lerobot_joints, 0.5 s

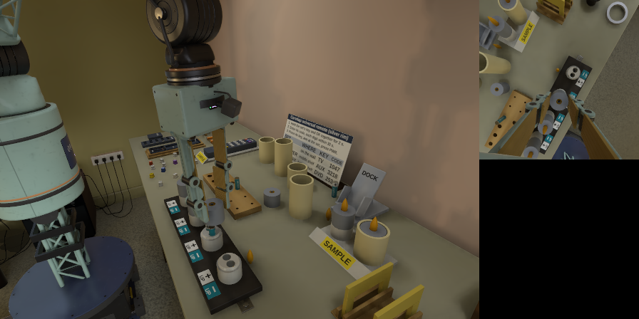R joints 58 48 98 0 33 -169, 459 -697 126, 1 -2 -100, -94 -34 -1, 45. Torso joints 154. Base. Camera 324 -1138 430, 38 82 -42, 89 -44 -6
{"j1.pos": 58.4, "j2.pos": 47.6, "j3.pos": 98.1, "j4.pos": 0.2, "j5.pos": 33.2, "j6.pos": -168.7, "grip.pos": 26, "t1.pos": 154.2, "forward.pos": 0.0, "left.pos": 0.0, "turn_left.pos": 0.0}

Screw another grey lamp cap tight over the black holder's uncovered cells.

{"j1.pos": 58.6, "j2.pos": 48.1, "j3.pos": 98.8, "j4.pos": 0.2, "j5.pos": 33.0, "j6.pos": -169.9, "grip.pos": 24, "t1.pos": 154.2, "forward.pos": 0.0, "left.pos": 0.0, "turn_left.pos": 0.0}
